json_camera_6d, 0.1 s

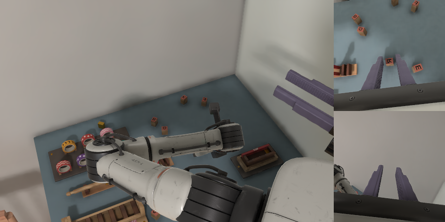R 225 -48 689, -77 -54 34, 63 -71 31, 32. L 102 103 1138, -20 15 97, 92 -31 24, 32. Camera 938, -4 -68 -73
{"right": {"position": [0.225, -0.048, 0.689], "rotation": [-0.078, -0.456, -0.887, 0.633, -0.710, 0.309], "gripper": 0.032}, "left": {"position": [0.102, 0.103, 1.138], "rotation": [-0.333, -0.940, 0.081, 0.922, -0.306, 0.236], "gripper": 0.032}}

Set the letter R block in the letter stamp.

{"right": {"position": [0.225, -0.048, 0.689], "rotation": [-0.078, -0.456, -0.887, 0.633, -0.710, 0.309], "gripper": 0.033}, "left": {"position": [0.102, 0.103, 1.138], "rotation": [-0.333, -0.939, 0.080, 0.922, -0.307, 0.235], "gripper": 0.008}}
